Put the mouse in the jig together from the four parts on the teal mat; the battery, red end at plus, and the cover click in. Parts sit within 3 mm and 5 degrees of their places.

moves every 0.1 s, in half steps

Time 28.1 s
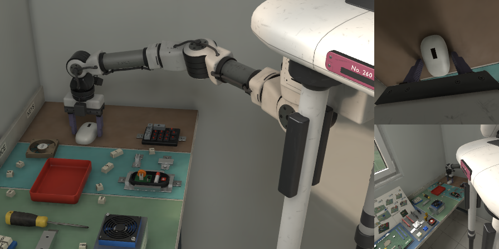C531 R426723606500600500599500484072e511650583

hold
R500500500500500500460
R500498500500500500460
R500500500500500500460
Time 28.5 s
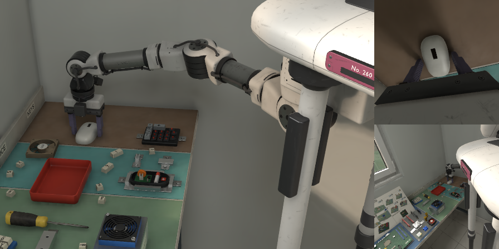C531 R426723606500600500599500484071e511650583

hold
R500500500500500500460
R500500500500500500490
R500500500500500500490
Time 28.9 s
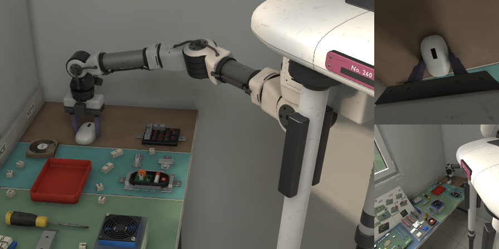C531 R426723606500600500599500484058e511650583

R500500500500500500490
hold
hold
hold
